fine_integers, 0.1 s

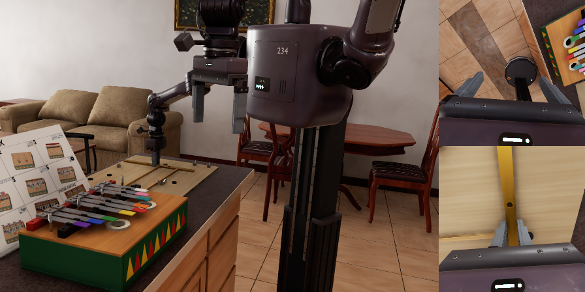R 52 -763 22, 0 0 -100, -84 -54 0, 20. L 477 185 411, 0 0 -100, 0 -100 0, 110. Base. Camera 956 774 548, -62 -75 -24, -78 63 5
5189,-76341,2187,-27569,15016,71,1966,47719,18466,41107,-31400,-3,28,11000,0,0,0

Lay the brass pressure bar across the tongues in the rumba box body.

5487,-75866,4511,-27627,14892,99,0,47739,18462,41099,-31410,-3,43,11000,5,-1,2
